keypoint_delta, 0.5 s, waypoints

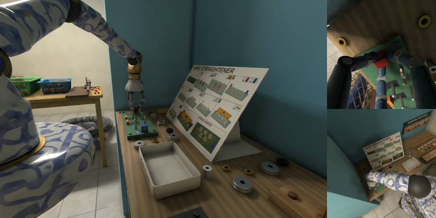R -155 235 799, -6 100 4, 76 7 -64, 17, tips 0 -16 146, 15 9 145, -15 8 147. Base. Camera 280, 0 29 96, 100 -1 0

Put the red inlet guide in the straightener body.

R490506506524504483503499501t500513494i487493493m516488490 B500500500
